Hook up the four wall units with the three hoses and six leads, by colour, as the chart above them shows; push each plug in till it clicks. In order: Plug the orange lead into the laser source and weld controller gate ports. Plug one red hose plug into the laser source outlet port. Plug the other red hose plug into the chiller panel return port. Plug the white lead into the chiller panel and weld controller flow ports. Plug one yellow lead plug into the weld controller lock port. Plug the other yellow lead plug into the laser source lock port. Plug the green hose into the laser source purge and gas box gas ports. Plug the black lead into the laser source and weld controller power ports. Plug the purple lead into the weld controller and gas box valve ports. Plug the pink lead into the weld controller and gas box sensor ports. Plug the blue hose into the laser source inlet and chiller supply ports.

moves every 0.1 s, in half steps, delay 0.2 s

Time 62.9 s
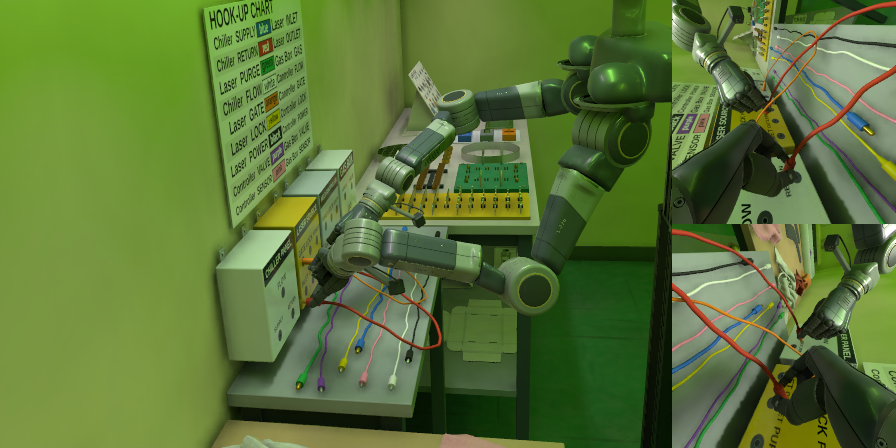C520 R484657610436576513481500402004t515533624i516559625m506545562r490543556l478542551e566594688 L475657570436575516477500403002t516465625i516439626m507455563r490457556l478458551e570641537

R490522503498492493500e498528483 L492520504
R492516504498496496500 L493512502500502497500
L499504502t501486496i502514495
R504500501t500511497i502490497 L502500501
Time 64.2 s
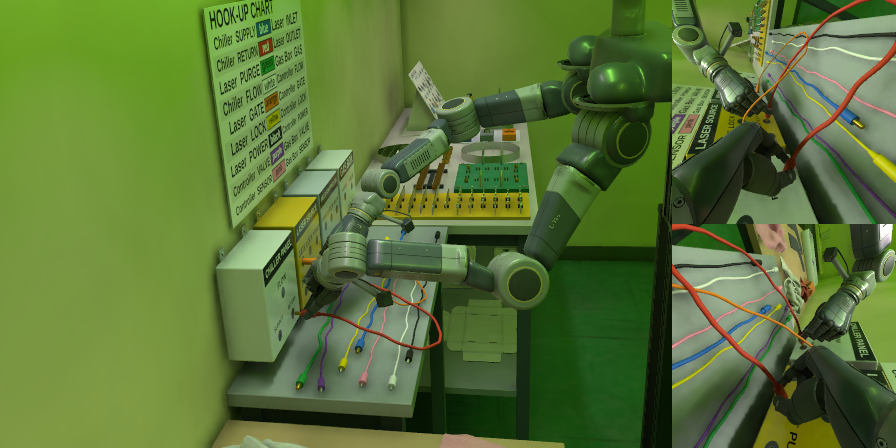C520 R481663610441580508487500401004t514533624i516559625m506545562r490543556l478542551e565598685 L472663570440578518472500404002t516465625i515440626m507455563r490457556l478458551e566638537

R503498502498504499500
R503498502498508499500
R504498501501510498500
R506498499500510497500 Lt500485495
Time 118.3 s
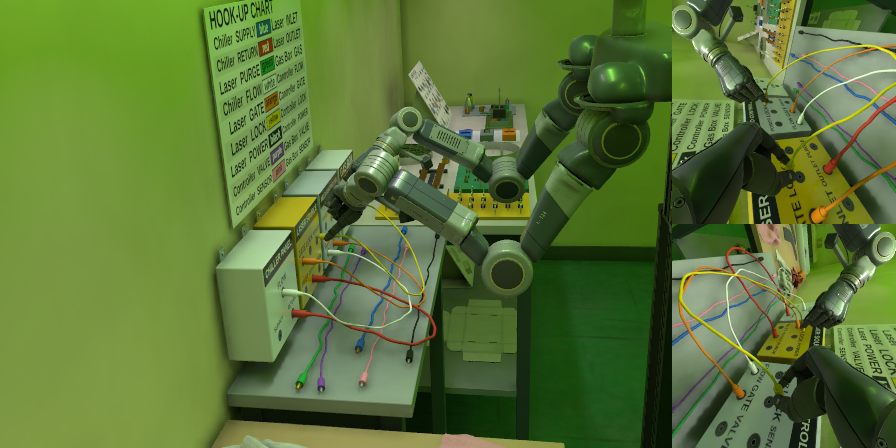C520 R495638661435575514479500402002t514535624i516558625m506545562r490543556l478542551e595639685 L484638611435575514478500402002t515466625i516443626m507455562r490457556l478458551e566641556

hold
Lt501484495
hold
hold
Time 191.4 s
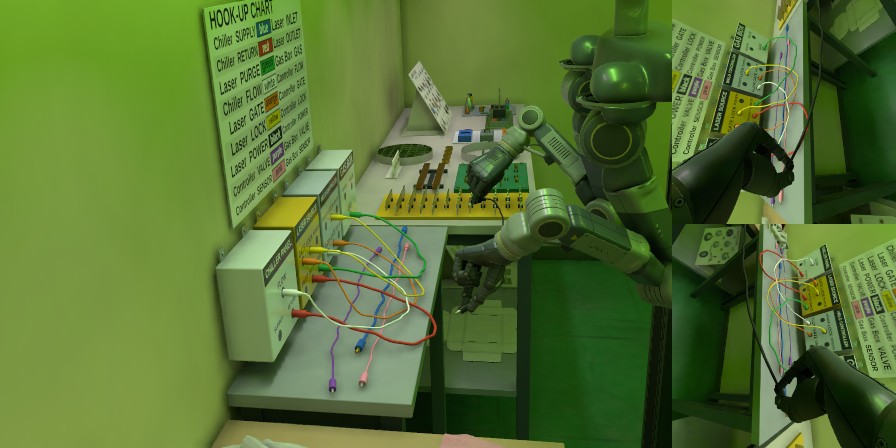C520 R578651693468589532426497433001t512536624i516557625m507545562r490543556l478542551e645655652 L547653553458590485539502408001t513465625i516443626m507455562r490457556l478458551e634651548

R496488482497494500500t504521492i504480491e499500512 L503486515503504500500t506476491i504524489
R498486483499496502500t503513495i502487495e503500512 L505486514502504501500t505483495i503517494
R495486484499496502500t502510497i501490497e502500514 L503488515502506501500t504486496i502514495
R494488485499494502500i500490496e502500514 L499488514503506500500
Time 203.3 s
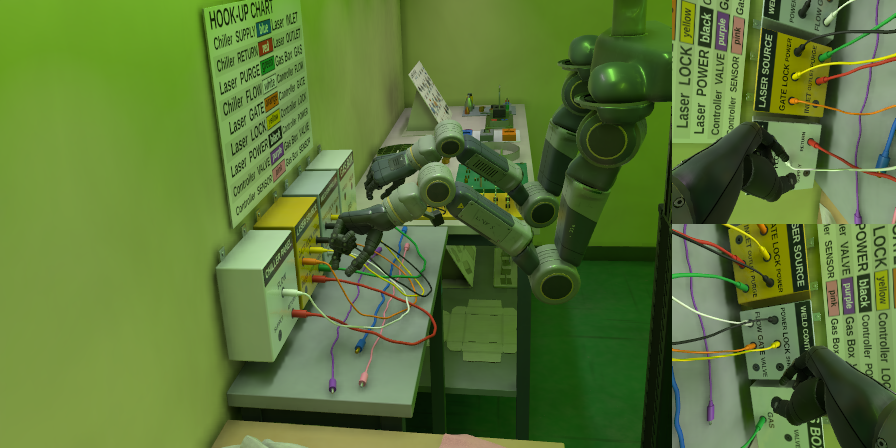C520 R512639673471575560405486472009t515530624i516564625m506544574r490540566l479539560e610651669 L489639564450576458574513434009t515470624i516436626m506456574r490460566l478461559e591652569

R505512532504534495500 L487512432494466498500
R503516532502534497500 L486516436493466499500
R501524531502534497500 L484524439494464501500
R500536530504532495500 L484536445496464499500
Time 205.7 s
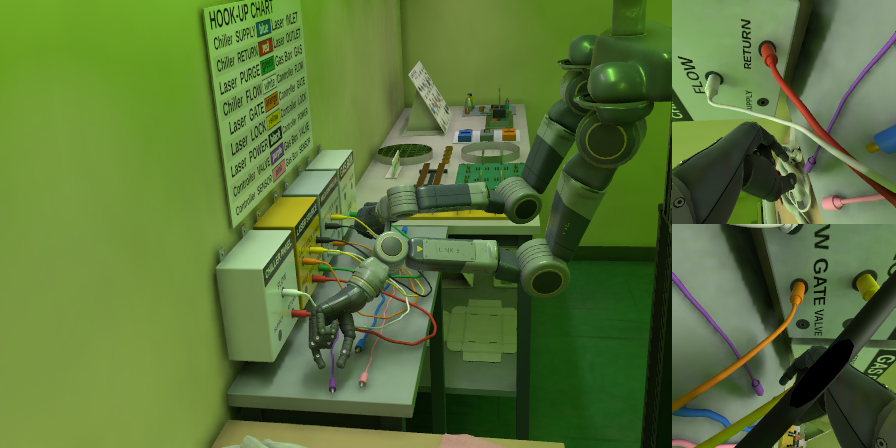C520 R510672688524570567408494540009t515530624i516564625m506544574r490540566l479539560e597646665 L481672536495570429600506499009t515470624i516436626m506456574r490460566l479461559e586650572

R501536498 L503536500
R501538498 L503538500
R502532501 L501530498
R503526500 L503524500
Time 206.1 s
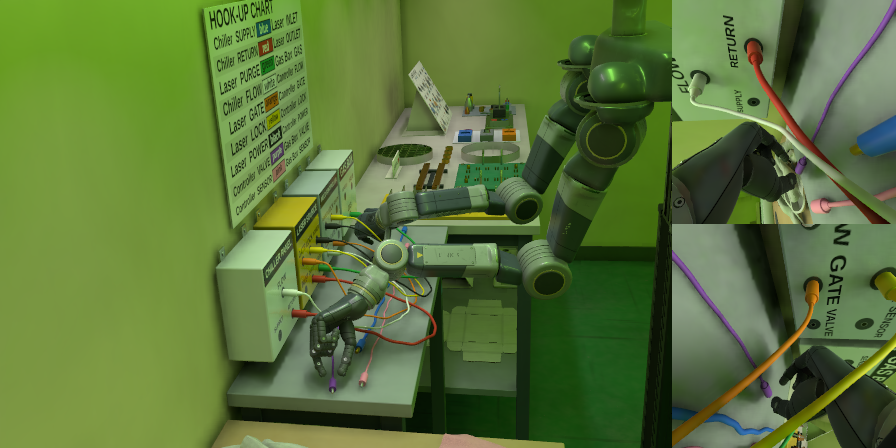C520 R510677688524570567408494540009t515530624i516564625m506544574r490540566l479539560e598646665 L481677536495570429600506499009t515470624i516436626m506456574r490460566l479461559e587650571

R503520500 L502518501
R503510500 L502510501
hold
Lt503501500
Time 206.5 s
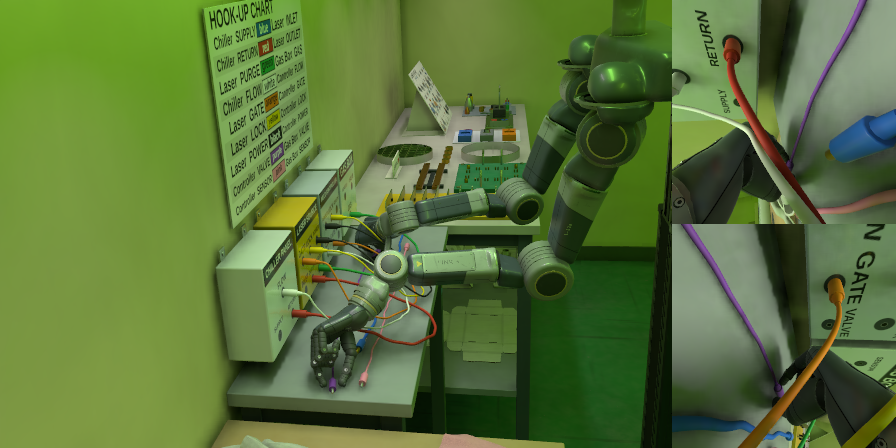C520 R510682688524570567408494540008t513531624i516564625m506544574r490540566l479539560e598646664 L481682536495570429600506499009t513470624i516436626m506456574r490460566l479461559e588650570

Rt502503500i500496500 Lt503496500i500506499
Rt502504500
Ri500495500 Lt502495500i500506500
Rt502505500i500495500 Lt502495500i500504500
Ri501495500 Lt502499500i500501500
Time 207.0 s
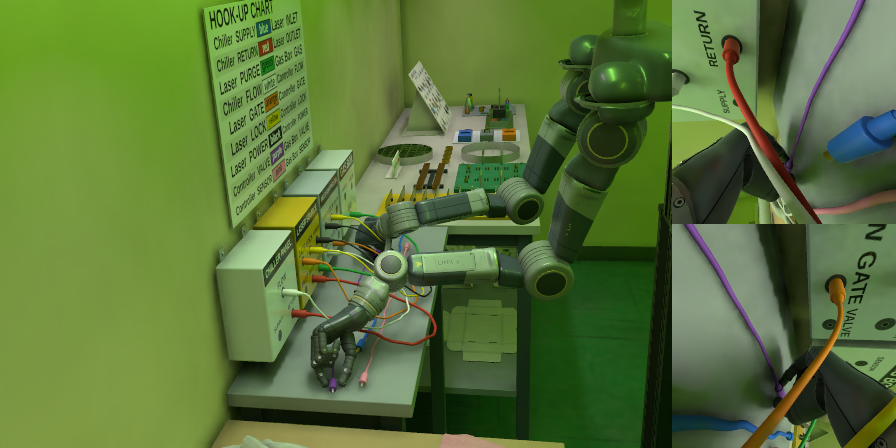C520 R510682688524570567408494540006t513532624i516562625m506544574r490540566l479539560e598646664 L481682536495570429600506499005t513468624i516440625m506456574r490460566l479461559e587650570

Rt503504499i501495499 Lt503490497i502509496m500500498r500500499l500500499
Rt503513496i502486495m500500498r500500497l500500498 Lt504481493i503518492m500500497r500500497l501500497
Rt504522491i504478490m500500497 Lt505475490i505524489
Rt505525490i505476489m500500497r500500497l501500497 Lm500500497r500500497l501499497
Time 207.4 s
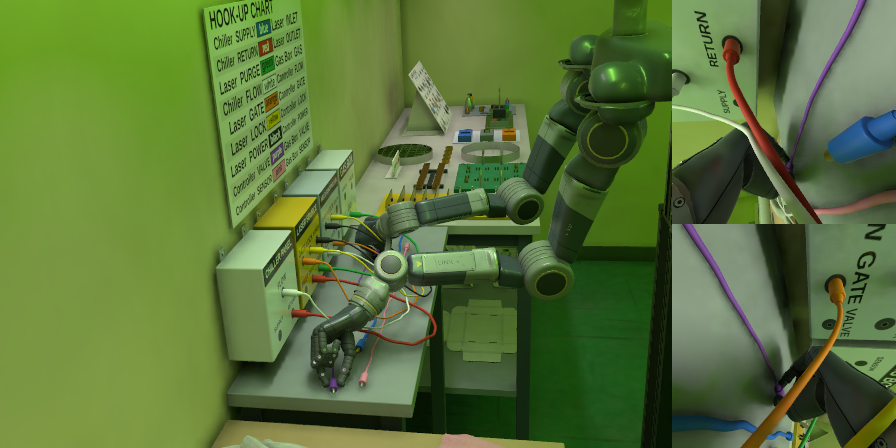C520 R510682688524570567408493540003t513534625i516560626m506544574r490540566l479539560e598646664 L481682536495570429600506499003t513467624i516442625m506456574r490460566l478461559e587650570

Rt505525490i505475489m500500497r500500497 Lm500500497r500500497l501499497
Rm500500497l501501497 Lm500500497
Rm500500497r500500497 Lm500500497r500500497l500500498
Rm500500497r499500497l500500498
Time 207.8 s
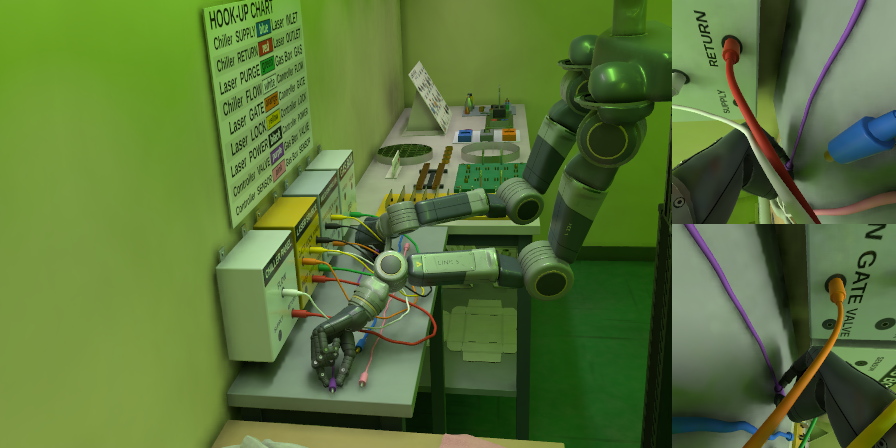C520 R510682688524570567408493540000t513536624i516558625m506544571r491540563l479539557e598646664 L481682536495570429600506499001t513465624i516443625m506456570r490460562l479460555e588650570

R503500500m500500497l500500498 L504500498501502498500m500500497r500499497l500500498
R507484498497496500500m500500497r500501497l500500498 L507484501501504498500
R509462495497494500500 L512462501503506500500m500500497l500499498
R512446494497492500500t503518494i503482493m500500497r500501498l500501498 L516446502503508500500t503483494i503517493m500500497r499499498e508502506
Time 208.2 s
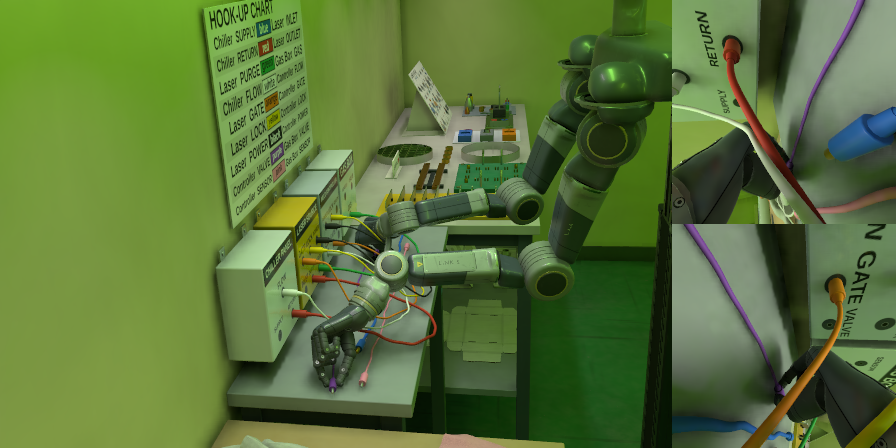C520 R510682688524570567408494539001t513535624i516558626m506544567r490540559l479540554e598646664 L481682536494571429600506498001t513465624i516443625m506455567r490460558l479460553e588650570

R516444495498490499500t503512496i502489496r499501498 L524444501502510497500t503490497i502510496
R525450494496484499500m500501497 L539448502505518496500m500500498r500499499l500499499
R534456489491478498500r500501499l500501499 L553454500508526496500t502488497i502512496r500498499
R540464488491474498500r500502499 L564462499508530493500t502485495i502514495
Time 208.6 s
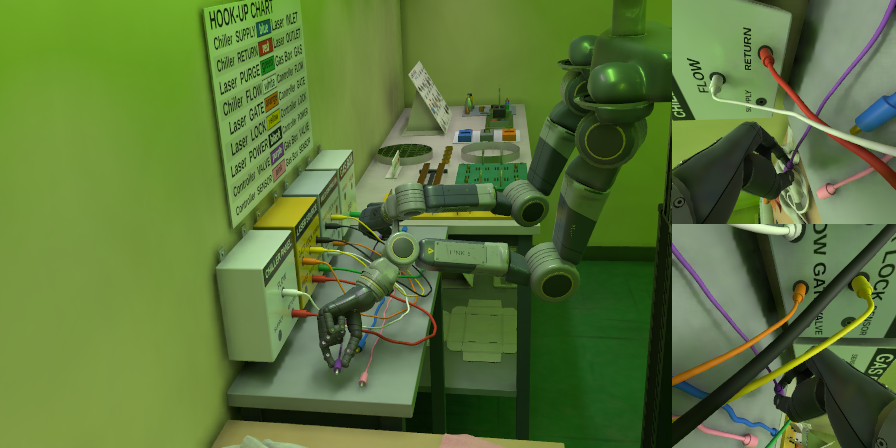C520 R513671687519572567405494532001t514535624i516558626m507544564r490541556l478541551e601648665 L485671537490572432599505490002t514466624i516442625m506455564r490459556l478459551e591651570

R543468487492472497500 L567466499509532492500t502483494i503516494
R543472487492472497500t501512497 L567470499512534491500t503480492i504519492
R541476489491474498500 L567474499512534491500t503478492i504521491
R540478491491472498500 L570476498509534492500t503477491i501524489
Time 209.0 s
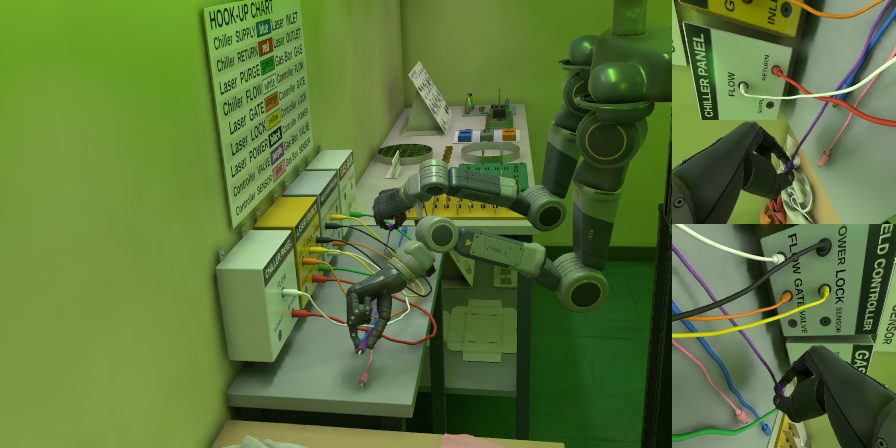C520 R521663684506576565401498512002t514535624i516558626m507545562r490543555l478542551e612652665 L498663537478577440594502467001t514465624i517443625m506455563r490457556l478458551e601655564

R540480491492472497500 L571478500509534492500t506478491
R539480492492472497500 L574480499509532492500t506477491
R537484491494470498500 L577482499507532491500
R536486493494470498500 L577486499507534491500
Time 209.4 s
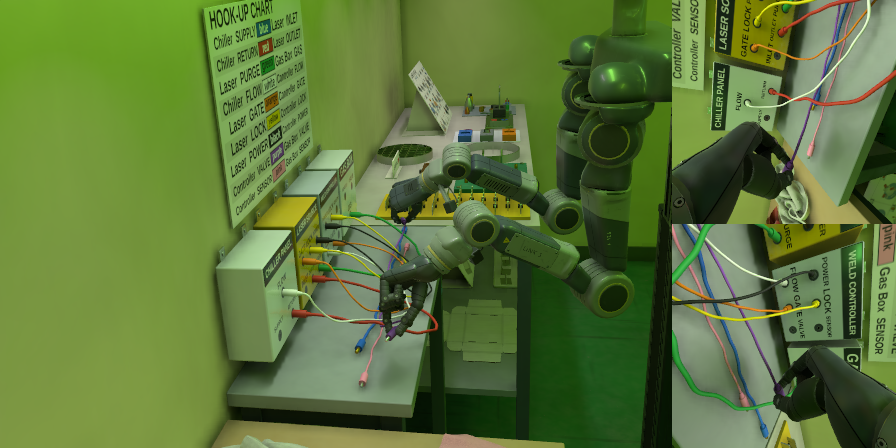C520 R529659682494580560400500491002t514535625i516558626m507545562r490543555l478542551e623655664 L513658538468582453583500444001t512465624i517443625m506455563r490457556l478458551e611656558

R535488494494470498500 L577486502507534491500
R536490495496470499500t501513495i502487495 L578488504506534492500
R537492498497468498500t501512496i502488496 L577488509506534492500
R535490507497468498500 L572486521506534492500
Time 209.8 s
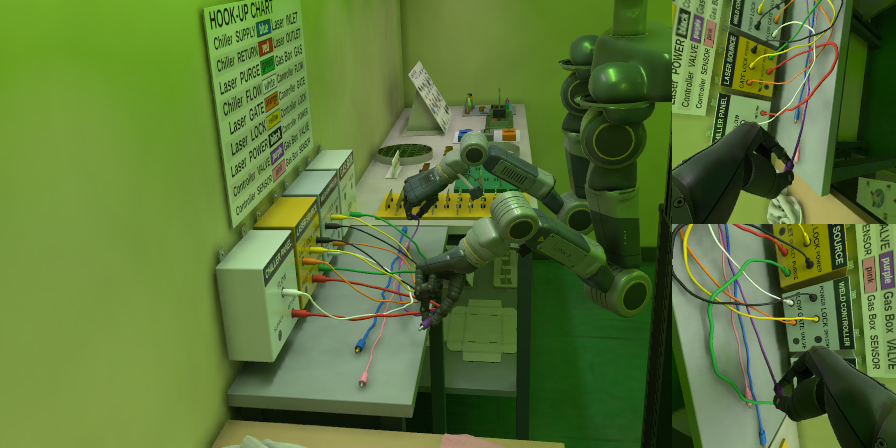C520 R536656680482583553405500468002t514535625i516558626m507545562r490543555l478542551e631656661 L529654539462586466565499424001t513465624i517443625m506455563r490457556l478458551e617655556

R533488513497468498500 L565484537506534492500
R533484523498468499500 L555478560506534492500
R532482530500468500500 L544474577503532492500
R527482536500470500500t501514495i502485494 L531474590502530494500
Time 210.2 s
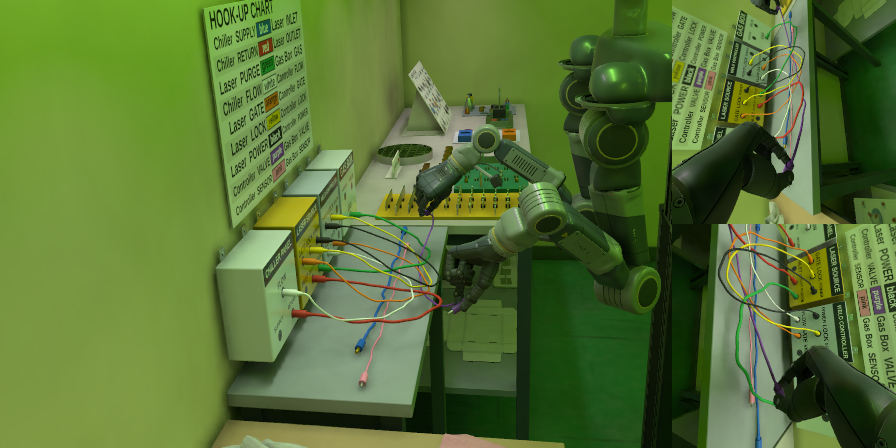C520 R543653681470584546416500445002t514535624i516558626m507545562r490543555l478542551e636656658 L544651547459589480543500409001t513465624i517443625m506455563r490457556l478458551e622655556

R525480540500472500500t502517494i503483493 L522472596502526497500
R522480540500476500500t501515495i502485494 L514472597501522498500
R519482540500478500500t501513496i502487496 L506472596503520500500t506480492i503520491
R515482542500480500500t501512496i501488496 L502472598502518501500t506478491i503522489
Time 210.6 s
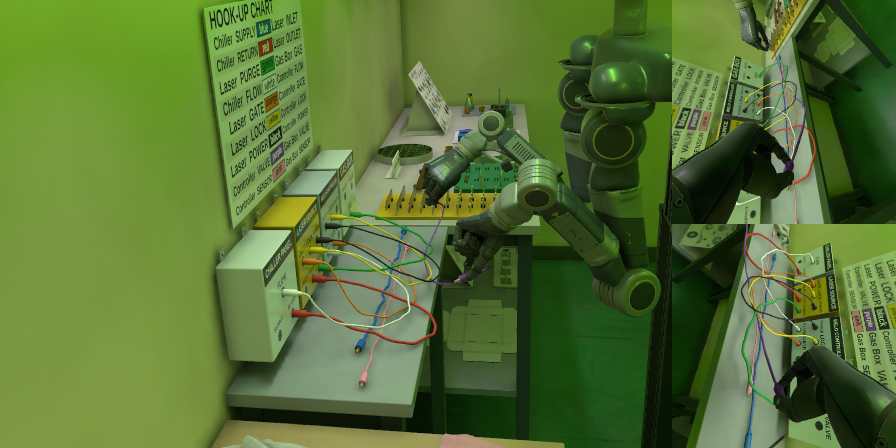C520 R548649689460583538430500428001t514535624i517558625m507545562r490543555l478542551e632656660 L550645567458590490522499402001t513465624i517443625m506455563r490457556l478458551e621655555

R514482541502482501500 L500472598499518502500t506480492i503520491
R511480539502482501500 L496474600499518502500t504482494i503517493
R505480536500482503500 L491476599499516504500t503485495i502515494
R500480536500484503500e479486547 L488478597498514506500t502487496i501512495e455490551
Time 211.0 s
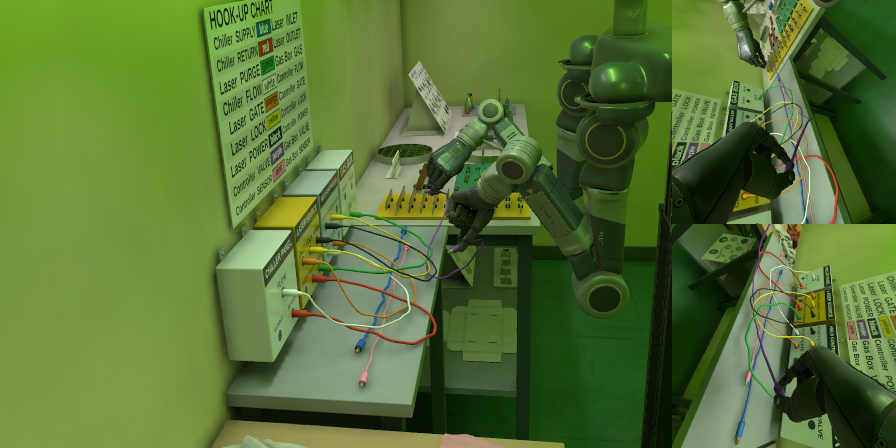C520 R551645698454583532442500418002t513535624i516559626m507545562r490543555l478542551e625655667 L549639590456590495508499400001t515465624i518443625m506455563r490457556l478458551e610656558

R497478533502484501500 L485480597498514506500t502484494i502515494
R492478529503486502500 L482482598498514506500t502481493i502517493
R488478526502486504500 L478482597497512508500t503479492i503520492
R483478525502488504500 L475484594495510509500t503477491i504522490
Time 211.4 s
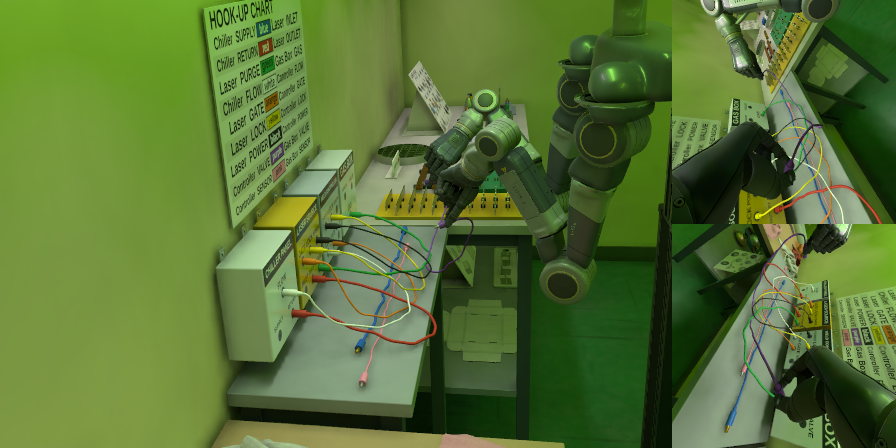C520 R550641706449582527453500412002t513535624i516558626m507545562r490543555l478542551e620652677 L546634612453588498497496400002t515466624i516443625m506455563r490457556l478458551e598653569

R479476524502490504500 L472488595494510511500t503476490i504523489
R476476522504490505500e483480538 L468490594494510511500
R472476519504490505500e489480540 L465492591496508512500i503523489
R471480518502490504500e487478536 L460498588496508512500
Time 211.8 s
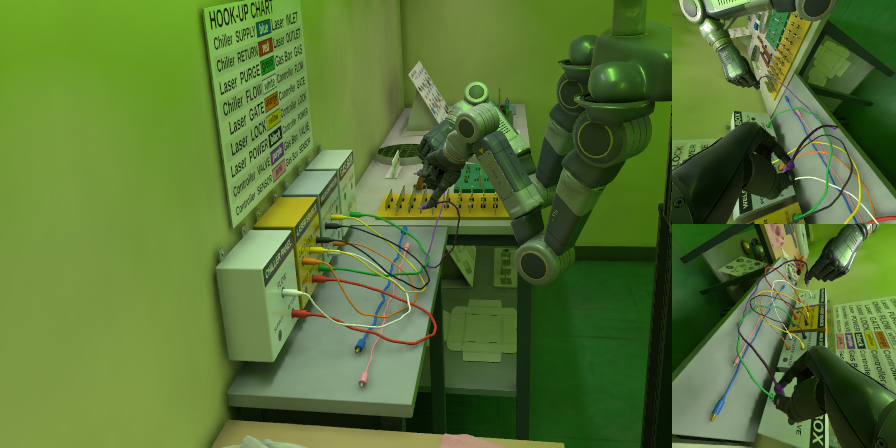C520 R545636712444580523462500408002t513535624i516558626m507545562r490543555l478542551e615648685 L539631634447585498489490401001t514465624i518443625m506455563r490457556l478458551e590648581

R467482517501492506500 L458502584496508512500
R462486516502492507500 L456508577494506511500t507476491
R461490515504492505500 L455514571495508509500
R461494515502492504500 L451522563497508510500
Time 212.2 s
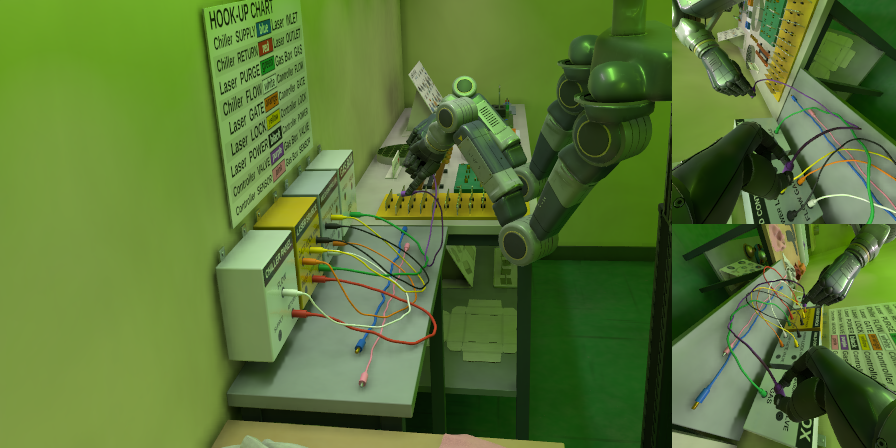C520 R538632716439577520468500405002t513535624i516558626m507545562r490543555l478542551e612643693 L530631654440580496485484402001t512465624i516443625m506455563r490457556l478458551e584641590

R457498513500494503500 L449530556498506509500
R456504511502496501500 L449536546498504506500e488482516
R454508510502496501500 L449542536499504504500e489484514
R455512508500496503500 L449546526499504504500
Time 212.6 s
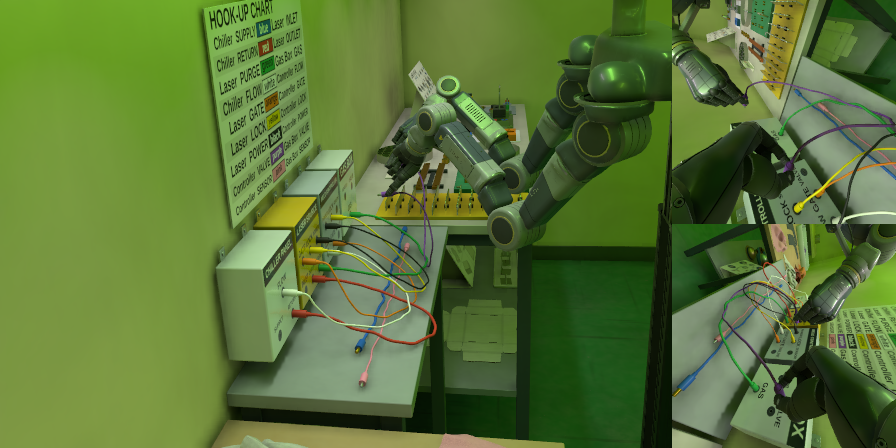C520 R528632720437576517474500404002t513535624i516558626m507545562r490543555l478542551e607639697 L519636669435576496482479404001t514466624i516443625m506455563r490457556l478458551e580636596

R455514508 L450550519499504504500
R455514508502498501500t501514495i503485494 L451550518
R455514506502496501500t501513496i503486495 L452550516500502503500
R462514506 L456546514500502503500
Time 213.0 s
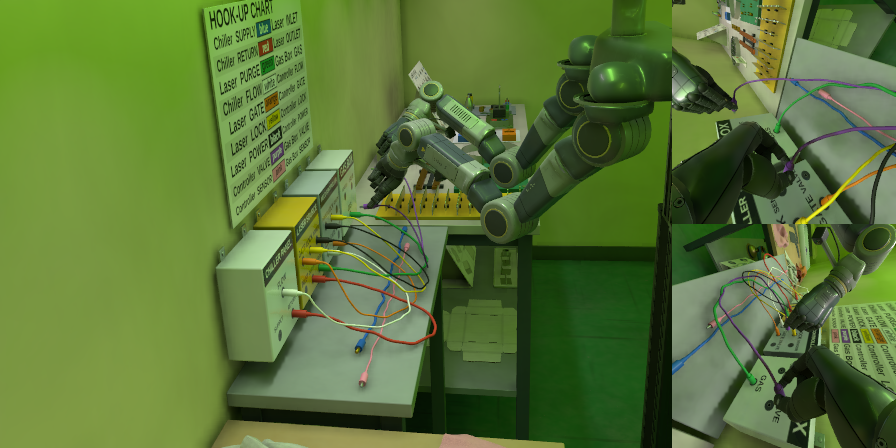C520 R517635722436575516476500403002t513535624i516558626m507545562r490543555l478542551e602635699 L508646676433574496480476405001t514466624i516443625m506455563r490457556l478458551e577632598

R469510504 L464538510500502503500
R484504501t502512496i501488496 L480520502
L494506495
Lt504479492i504519492
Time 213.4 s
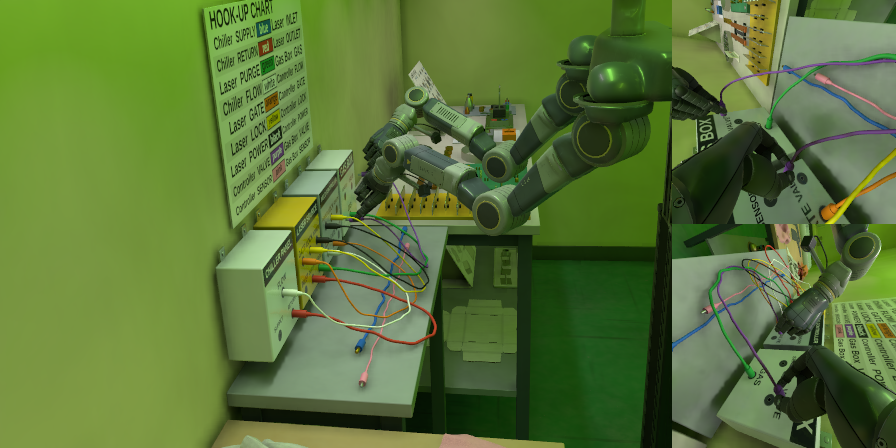C520 R509638724435575515478500402002t512535624i517558626m507545562r490543555l478542551e598631700 L499655680431573496479475405001t514466624i516443625m506455563r490457556l478458551e573628600

Lt503486496i502512496
R501498498 Lt502490497i498510497
Lt506491497i494510495
Li499511496
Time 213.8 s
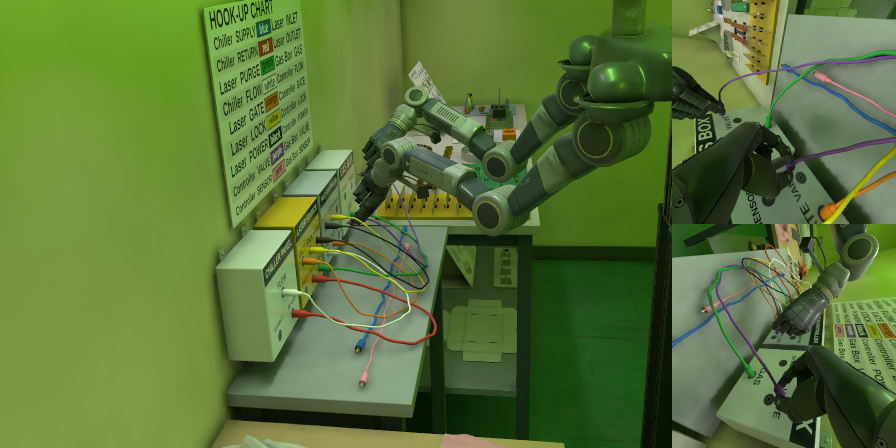C520 R509638724435575515478500403002t512535624i517558626m507545562r490543555l478542551e597631700 L499655679431573497479476405000t512464624i521443626m506455563r490457556l478458551e573628599

R502498497 L501500496i501510496
hold
Lt501488497
Rt503512497
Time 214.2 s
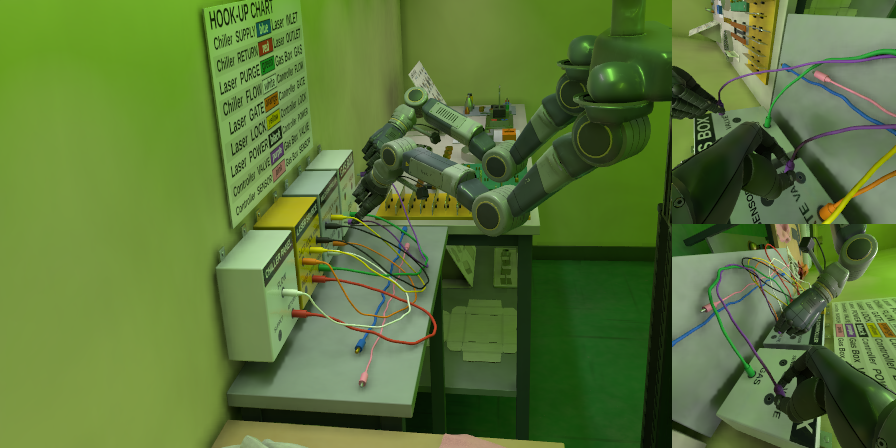C520 R509638724435575515478500403002t512535624i517558626m507545562r490543555l478542551e597631700 L498656679431573497479476405002t516466624i516443625m506455563r490457556l478458551e573628599

R502498497500498500500
hold
R500504497502502501500 L501504496500502500500
R497516498500504503500 L499516492500506503500
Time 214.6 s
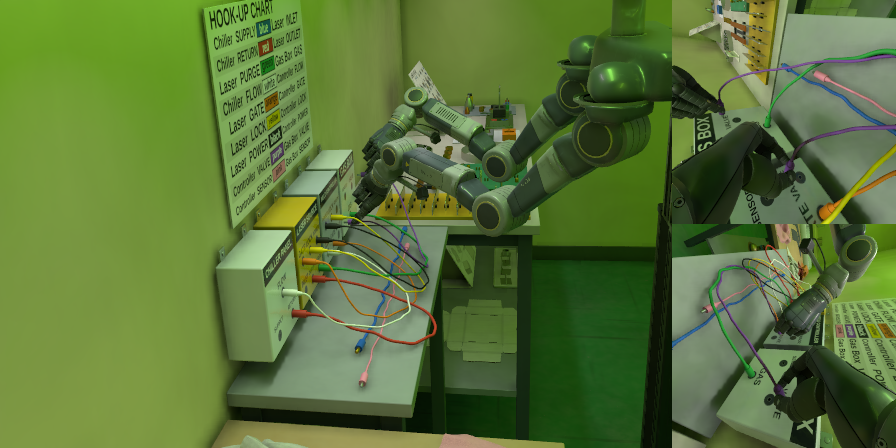C520 R509638724435575514478500402002t513535624i517558626m507545562r490543555l478542551e597631700 L498656679431573497479476405002t515466624i516443625m506455563r490457556l478458551e573628599

R495526496502504504500 L497526488501508506500t500489496
R495530496502504504500 L495528486502508507500
R494526495502504504500 L495522491504508505500
R491518498500504503500 L492518494500506503500
